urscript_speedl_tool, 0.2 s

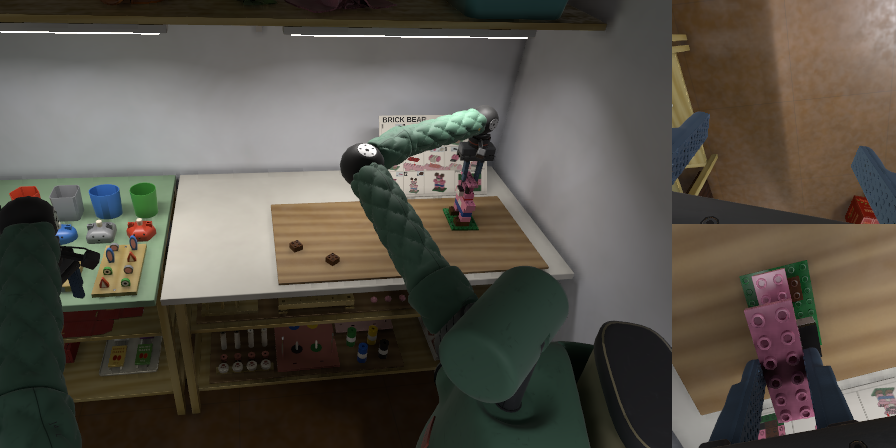R 500 887 1545, -1 100 0, -100 -1 -9, 31. L -474 745 713, 0 100 0, -18 0 -98, 110. Base. Camera 1071, 3 58 81, 100 -6 0

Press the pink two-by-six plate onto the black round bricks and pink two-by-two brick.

speedl(in_tool([0.004, 0.002, 0.025, 0.00, 0.00, 0.00]), a=5) # right
rq_move(255) # right
speedl(in_tool([-0.002, 0.000, 0.001, 0.00, 0.00, 0.00]), a=5) # left
rq_move(0) # left
set_base([0.000, 0.000, 0.00])
